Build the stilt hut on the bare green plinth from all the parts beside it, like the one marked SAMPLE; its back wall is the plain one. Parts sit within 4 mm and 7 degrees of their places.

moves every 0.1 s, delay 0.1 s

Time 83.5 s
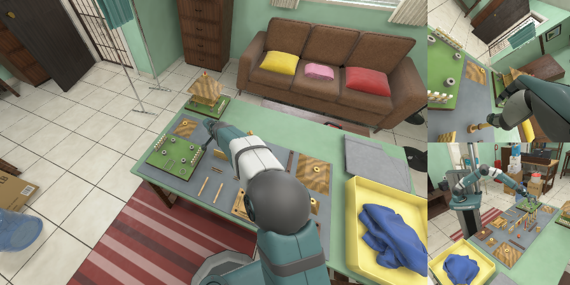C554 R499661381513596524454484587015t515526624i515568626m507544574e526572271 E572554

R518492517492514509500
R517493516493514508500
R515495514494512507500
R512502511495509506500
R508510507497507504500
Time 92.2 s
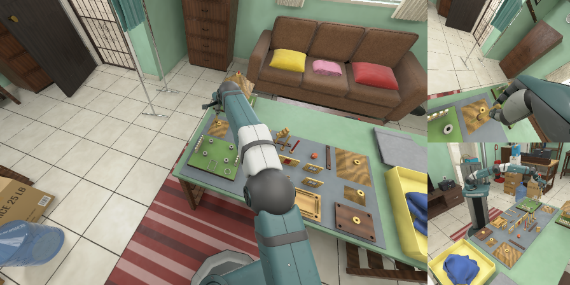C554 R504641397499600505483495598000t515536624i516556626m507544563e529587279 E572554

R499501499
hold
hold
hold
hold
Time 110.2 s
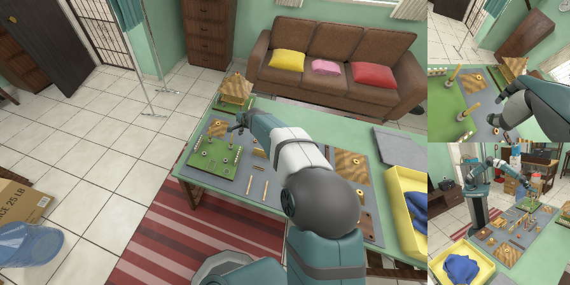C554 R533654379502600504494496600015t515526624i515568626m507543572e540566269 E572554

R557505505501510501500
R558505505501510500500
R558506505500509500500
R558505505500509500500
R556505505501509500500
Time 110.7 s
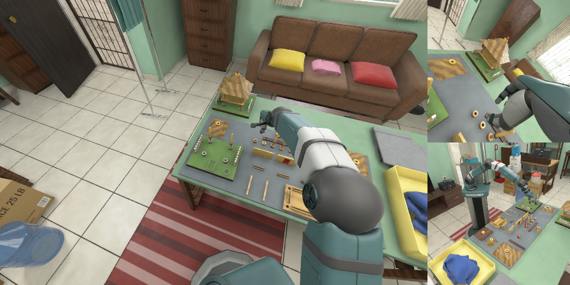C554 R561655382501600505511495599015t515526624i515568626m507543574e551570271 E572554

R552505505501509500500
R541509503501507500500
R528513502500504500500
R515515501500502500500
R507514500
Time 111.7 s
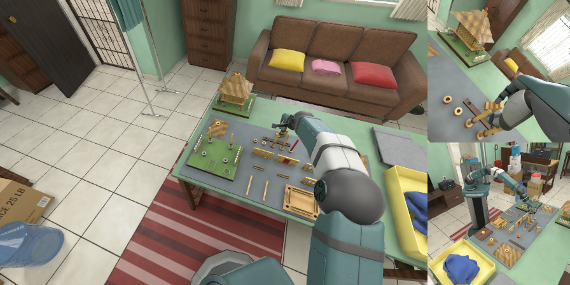C554 R585662385501600505525495597015t515526624i515568626m507543574e561579274 E572554

hold
R500502500
R500505499
R500509499
R500514500
R500518500
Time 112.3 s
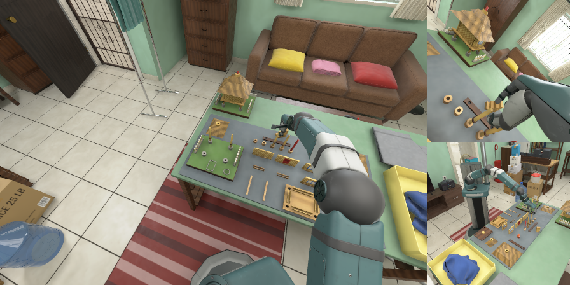C554 R585664385501600505524494597015t515526624i515568626m507543574e561579274 E572554

R500516500
R500511500
R500506500
hold
hold
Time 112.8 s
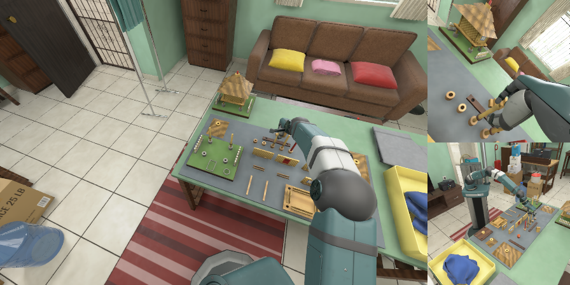C554 R585670385501600505524495597015t515526624i515568626m507543574e561582276 E572554

Rt500504500i500495500
hold
Rt500504500i500494500
Rt500504500i500494500
Ri501494500
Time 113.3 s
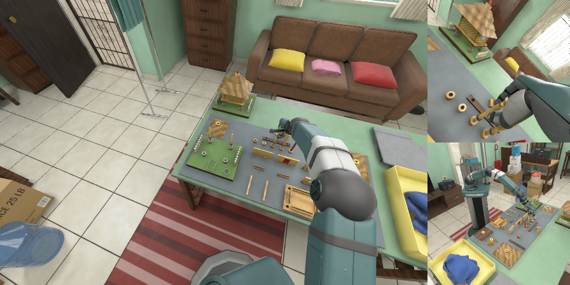C554 R585670385501600505524495597008t515530624i515563626m507543574e561582276 E572554

Rt500503500i501494500
Rt500504500i501494500
Ri500494500
Rt499500500
Rt500503499i501495498
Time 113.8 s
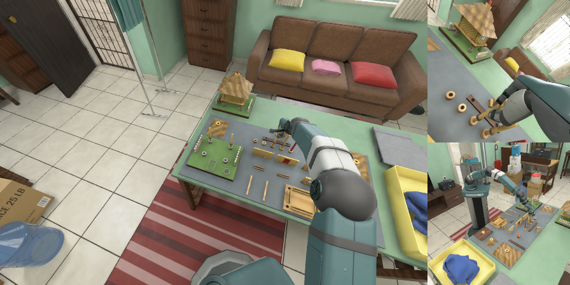C554 R585670385501600505524494597001t515534625i516556627m507543574e561582276 E572554

Rt501508497i502492496m500500497
Rt501512496i502491495
Ri501491496m500500497
Rt501510497i501490496m500500497
Rm500500497
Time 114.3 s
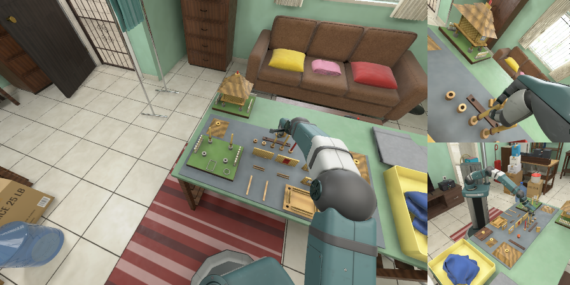C554 R585670385501600505524495597000t515535624i516555625m507543570e561582276 E572554

Ri502489497m500500497
hold
R500500499m500500497
R500495499
R499488500m500500497
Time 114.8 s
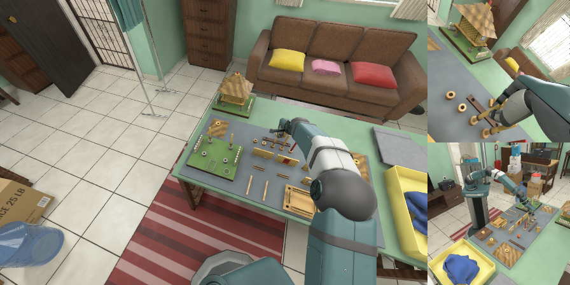C554 R585670385501600505524495597000t515535624i517554626m507544566e561582276 E572554

R497477499
R493468498500499500500
R481465496500497500500m500501499
R468468495500495500500
R458471493500494500500
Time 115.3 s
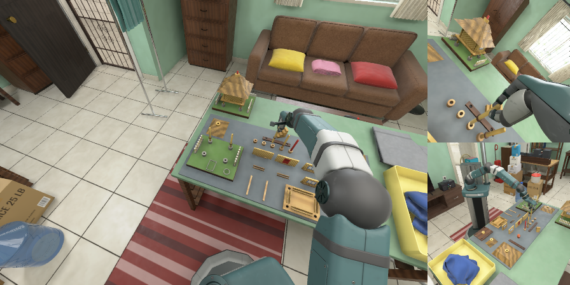C554 R577655383501600506521494598000t515535624i517554626m507544563e557572271 E572554

R454473492500493500500
R452473492500493500500
R451474492499493500500
R450474492499493500500
R450474492500492500500
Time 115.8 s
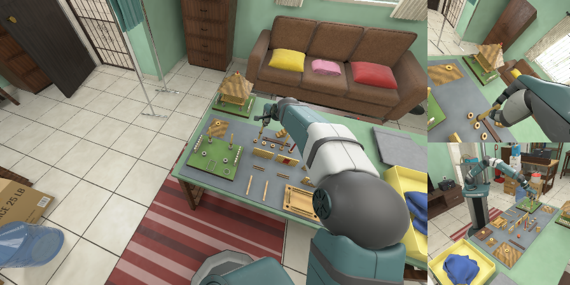C554 R554640379501600506508494599000t515535624i517554626m507545563e548561264 E572554

R450473491500492500500
R451474492499492500500
R452475492499493500500
R453480493500493501500
R455491492500493501500
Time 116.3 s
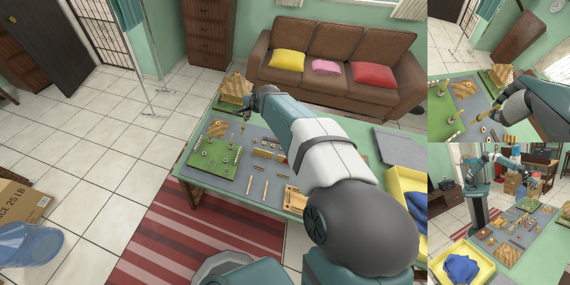C554 R532628376500600506496494600000t515535624i517554626m507545563e541556259 E572554

R457505492500493500500
R457520493500493500500
R456530493500493500500t502510498
R455535492500493500500
R455535492500493500500
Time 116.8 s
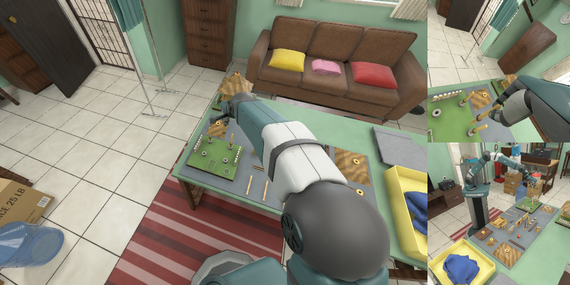C554 R510635372499600506483494598000t515534624i517554626m507545563e533556259 E572554

R455535492500493500500
R457535492500493500500
R465534494500494500500
R475532495
R486525497500498501500
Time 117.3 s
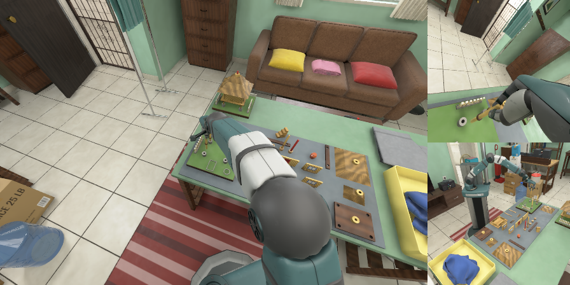C554 R490652369499600505472495596000t516535625i517554626m507545563e525562263 E572554

R494517498
R498509499
hold
R500502500
hold
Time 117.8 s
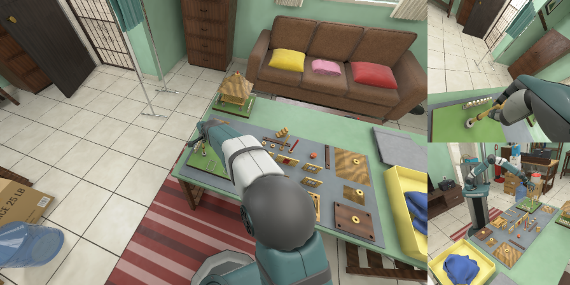C554 R487658368498600505471494596000t516535625i517554626m507545563e523566265 E572554

hold
R500502500
R500503500
R500505500499499499500
R500505500
R500506500
R500505500
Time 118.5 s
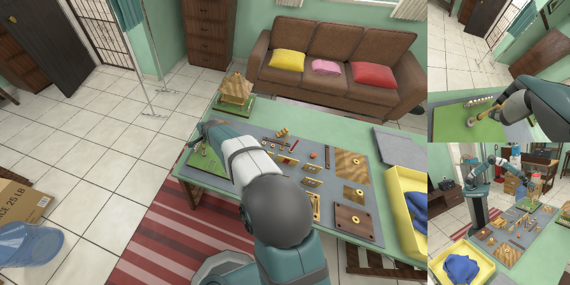C554 R487660368499600504470496595000t516535625i517554626m507545563e522567266 E572554

R500505500
hold
R500502499
Rt502510497
hold
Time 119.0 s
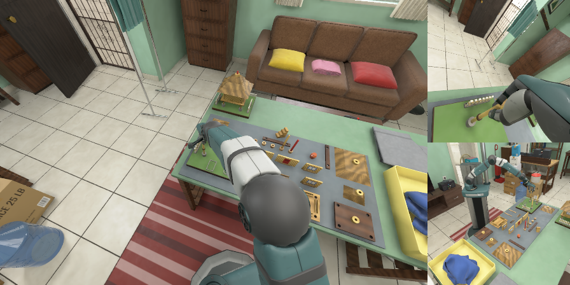C554 R487662368499600504470496595000t516535625i517554626m507545563e522567266 E572554

R500501500
R500502500
R500504500
R500507500
R500509500
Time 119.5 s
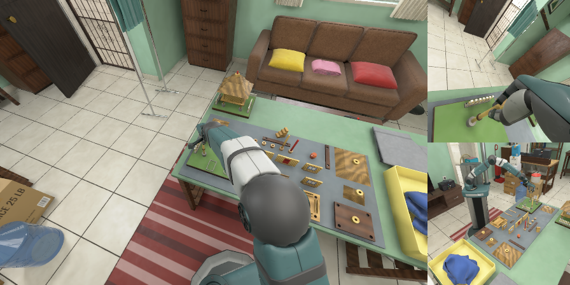C554 R487662368499600504470496595000t516535624i517554626m507545563e522568267 E572554

R500509500
R500507500
R500505500t502508497i501492497
Rt500503499i500497499
Rt500499500i500501500
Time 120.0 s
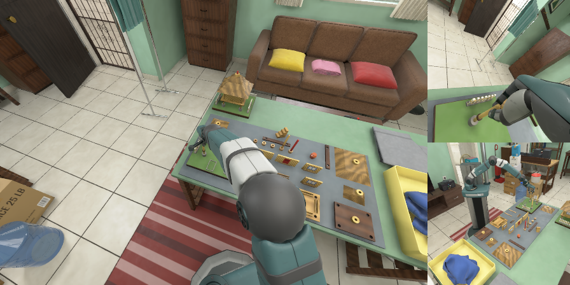C554 R487665368499600504470496595000t516535624i517554626m507545563e522569268 E572554

Rt500497500i500503500
Rt500495500i500505500
Rt500490500i499513499m500500502
Rt500494500i499510499m500499507
Rt500498500i499506500m500499505
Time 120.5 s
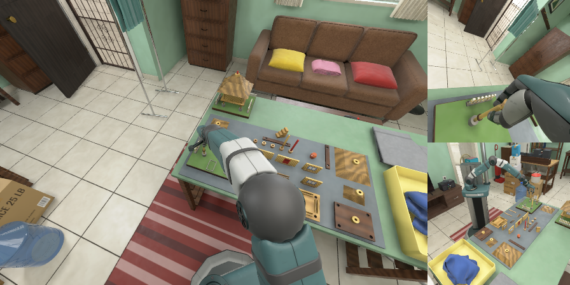C554 R487666368499600504470496595012t516527624i516564625m507544564e522569268 E572554

R500500500t499502500
R500495500m500499504
R501488500i500499500
R506476500500501500500
R513469501500502500500t500498500i500501500m499500502
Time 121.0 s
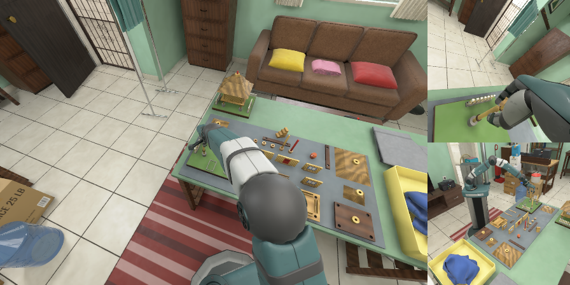C554 R487663368499600504470496595012t515527624i515567626m507542571e522568267 E572554

R526471502500504500500m499501502
R538480504500506500500
R549490505500508500500m500501501
R555497506500509500500
R558501506500510500500
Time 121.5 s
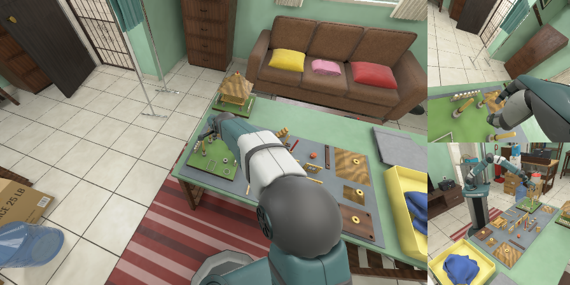C554 R502651370500600505478495597015t515525624i515568626m506543574e529561263 E572554

R559502507500510500500
R559502507500510500500
R559503506500510500500
R560504506500509500500
R559504506501509499500
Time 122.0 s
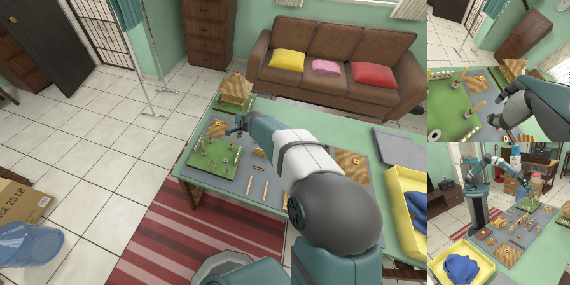C554 R531652373500600505496495600015t515526624i515568626m506543574e540561264 E572554

R559505506501509500500
R559505506500510500500
R560505506500509500500
R560505506500509500500
R559505506501509500500
